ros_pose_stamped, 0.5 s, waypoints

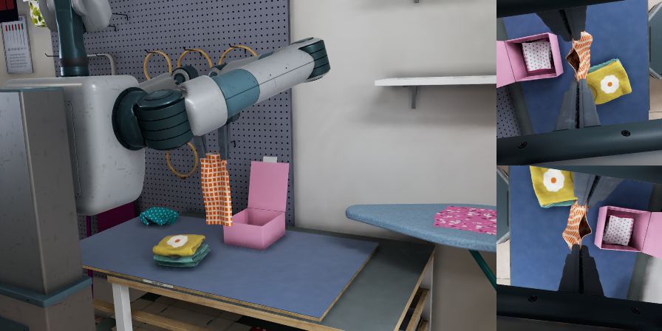R 588 -51 381, 14 11 -98, 99 -2 14, 2. L 588 36 381, 14 -11 -98, -99 -1 -14, 2. Base. Camera -726 -911 657, 85 50 -20, 50 -87 -4
right_pose: {position: {x: 0.5876, y: -0.0509, z: 0.3812}, orientation: {x: 0.707, y: 0.702, z: 0.091, w: 0.010}}
right_gripper: {position: 0.0022}
left_pose: {position: {x: 0.5880, y: 0.0357, z: 0.3811}, orientation: {x: -0.705, y: 0.704, z: -0.087, w: 0.010}}
left_gripper: {position: 0.0022}
base: {forward: 0.0000, left: 0.0000, turn_left: 0.000}

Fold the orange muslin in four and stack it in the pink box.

right_pose: {position: {x: 0.5884, y: -0.0482, z: 0.3812}, orientation: {x: 0.707, y: 0.701, z: 0.094, w: 0.015}}
right_gripper: {position: 0.0000}
left_pose: {position: {x: 0.5887, y: 0.0385, z: 0.3811}, orientation: {x: -0.705, y: 0.704, z: -0.088, w: 0.008}}
left_gripper: {position: 0.0000}
base: {forward: 0.0001, left: -0.0163, turn_left: -0.002}
